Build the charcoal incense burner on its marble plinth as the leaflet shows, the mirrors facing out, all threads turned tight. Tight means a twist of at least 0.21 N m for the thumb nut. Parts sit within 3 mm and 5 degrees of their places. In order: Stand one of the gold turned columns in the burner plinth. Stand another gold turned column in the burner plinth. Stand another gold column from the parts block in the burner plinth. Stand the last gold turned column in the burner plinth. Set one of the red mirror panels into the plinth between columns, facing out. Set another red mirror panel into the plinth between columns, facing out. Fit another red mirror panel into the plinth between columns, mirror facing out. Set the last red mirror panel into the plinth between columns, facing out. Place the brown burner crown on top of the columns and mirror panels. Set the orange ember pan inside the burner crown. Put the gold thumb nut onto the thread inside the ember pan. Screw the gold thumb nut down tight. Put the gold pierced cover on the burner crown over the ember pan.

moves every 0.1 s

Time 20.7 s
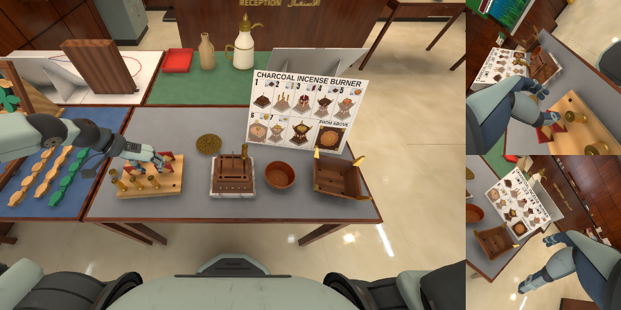C555 R618559294500600501500499600081t513489603i520589604m505590605r491534555e563501254 L434627321501600500401501483037t513486605i520436605m505436605r491467555e389539265 E500555

L480522494
L493516497
hold
hold
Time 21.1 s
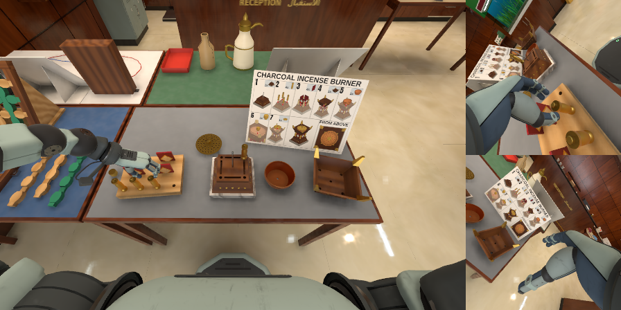C556 R618559294500600501500499600081t513489603i520589604m505590605r491534555e563501254 L430633319500600500401500483037t513486605i520436605m505436605r491467555e387542265 E500555

hold
L500499499
hold
hold
L501499500
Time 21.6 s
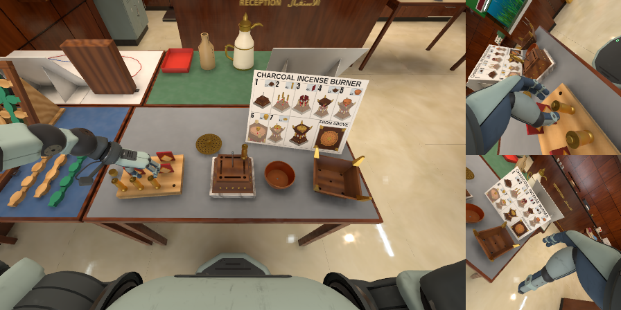C556 R618559294500600501500499600081t513489603i520589604m505590605r491534555e563501254 L430633320500600500401500483037t513486605i520436605m505436605r491467555e387542265 E500555

L502499500
hold
hold
L500500499
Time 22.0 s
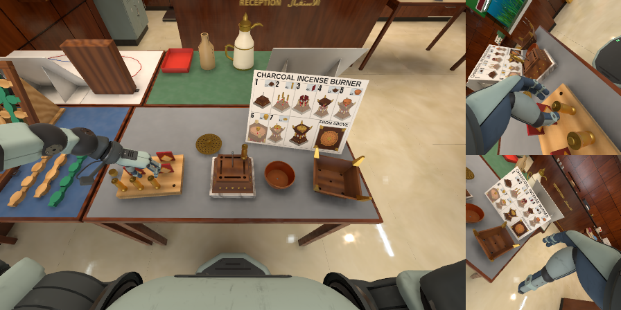C556 R618559294500600501500499600081t513489603i520589604m505590605r491534555e563501254 L431633320500600500401500483037t513486605i520436605m505436605r491467555e387542265 E500555

L500501499
L500508499
L501516499t500497500i499502500m500502500
L501523500i499501500m500501500
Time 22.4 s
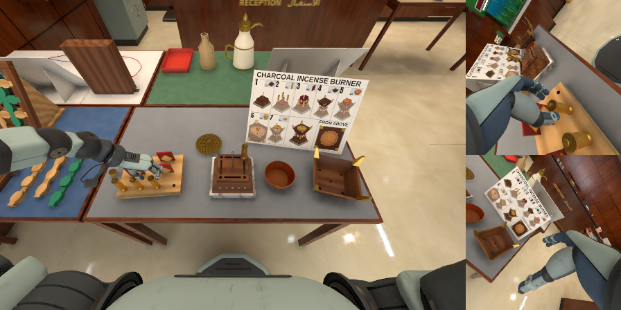C556 R618559294500600501500499600081t513489603i520589604m505590605r491534555e563501254 L431636320500600500401500483037t513485605i520436605m505436605r491467555e387543267 E500555

L500526500501501500500t501491499i499504500m500504499r500499499
L500523499t500497500i500502500m500503500r500499500
L500515499t500497500m500502500
L501507499t500492498i500505499m500505499r500500499
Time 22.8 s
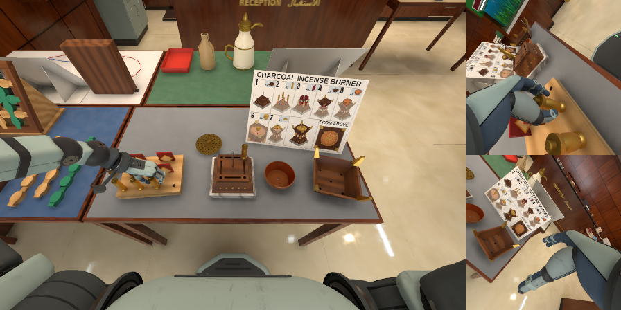C556 R618559294500600501500499600081t513489603i520589604m505590605r491534555e563501254 L431646320500600500401500484028t513480604i520439605m505439605r491466555e388548272 E500555

Lt499500500i500501500m501500500r500501500
Lt500502500m501500500
Lt500506501m500499501
L500499499
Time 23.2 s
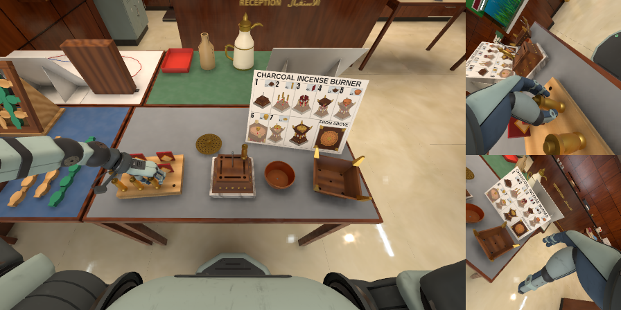C556 R618559294500600501500499600081t513489603i520589604m505590605r491534555e563501254 L431646320500600500401500484028t513481604i520440605m505440605r491467555e388548272 E500555

Lt500499500i500501500m500501500
Lt500495500i500505500m500505500
Lm500505500
Lt500495500i500505500m500505500
Lt500496500i500505500m500505500
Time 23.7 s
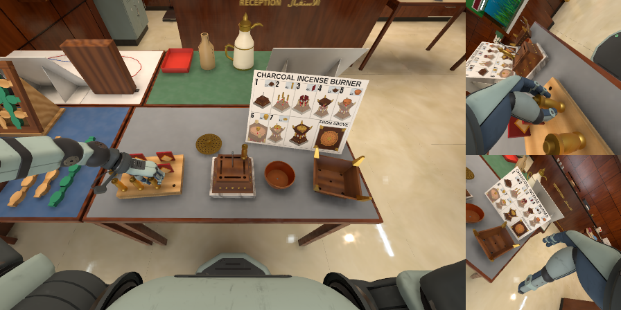C556 R618559294500600501500499600081t513489603i520589604m505590605r491534555e563501254 L431646320500600500401500484019t513477604i520445605m505445605r491467555e388548272 E500555

Lt500501500i500505500m500505500
Li500505500m500505500
Lt500496499i500501499m500501499
Lt501487497i499503499m500503498r500499499
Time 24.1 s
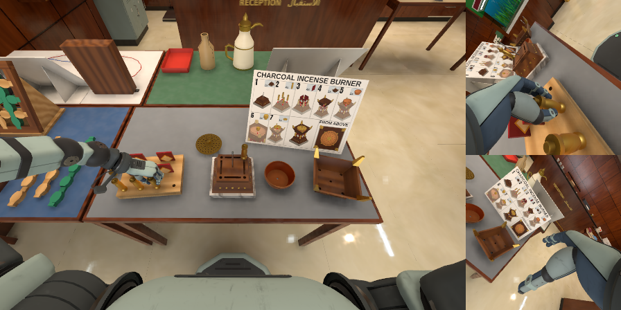C556 R618559294500600501500499600081t513489603i520589604m505590605r491534555e563501254 L431646320500600500401500484017t513478605i520449606m505449606r491467555e388548272 E500555

Lt502479494i499505498m500505497r500500497
Lt502480493i499508497m499507496
Lt501482494i499510497m499509496r500500498
Lr500500498
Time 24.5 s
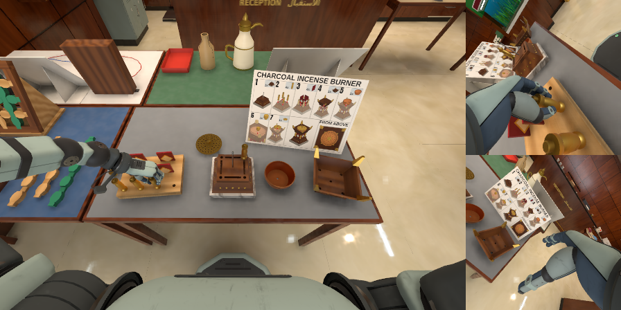C556 R618559294500600501500499600081t513489603i520589604m505590605r491534555e563501254 L431646320500600500401500484013t513474604i520448605m505448605r491466552e388548272 E500555

Lr500500498
Lr500500498
L500498499
L500494499r500499498
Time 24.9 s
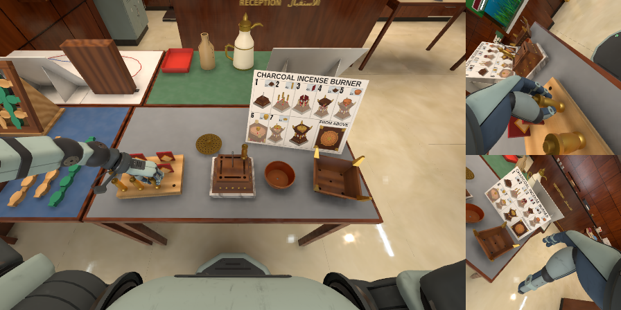C556 R618559294500600501500499600081t513489603i520589604m505590605r491534555e563501254 L431646320500600500401500484013t513474604i520449605m505448605r491466550e388548272 E500555

L502489499
L511488499
L522488500r500499498e503496503
L538485501
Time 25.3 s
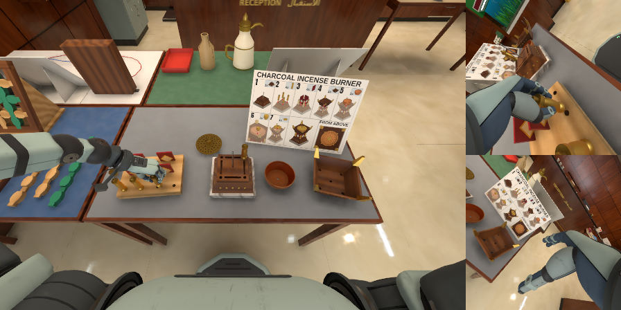C556 R618559293500600501500499600081t513489603i520589604m505590605r491534555e563501254 L435642320500600500401500484013t513474604i520449605m505448605r491465548e388546272 E500555

L551482501
L559480501500499500500
L561480501
L561479500
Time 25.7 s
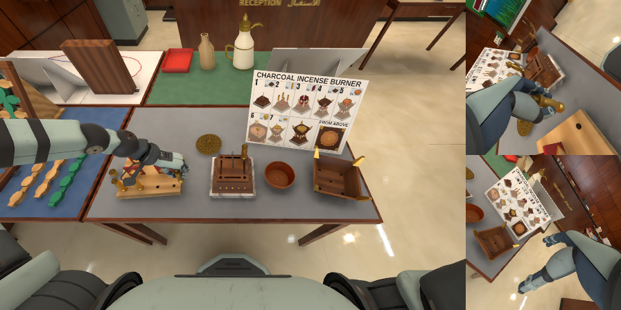C556 R618559294500600501500499600081t513489603i520589604m505590605r491534555e563501254 L458635321499600500401499483013t513474604i520449605m505448605r491465547e397541280 E500555

L560479500
L559479500e534490522
L559479501500500499500
L559480501
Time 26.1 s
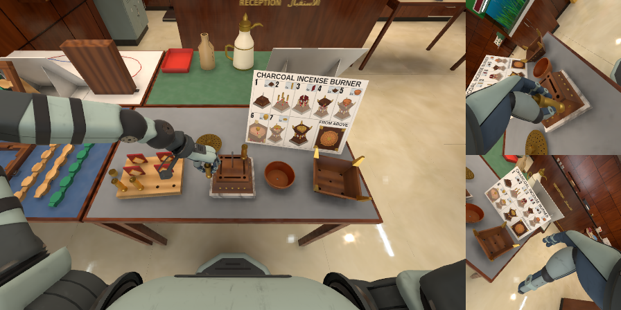C556 R618559293500600501500499600081t513489603i520589604m505590605r491534555e563501254 L483626322500600500402500483013t513474604i520449605m505448605r491465547e412536289 E500555

L559483500
L555493500
L548503500
L530511500
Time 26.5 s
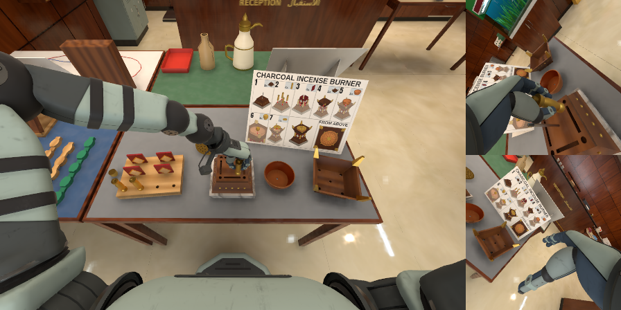C556 R618559293500600501500499600081t513489603i520589604m505590605r491534555e562501254 L506624323499600500401499483013t513474604i520449605m505448605r491465547e430534296 E500555

L512513500
L501509499
L498503499
Lt502483494i498510496r500499500
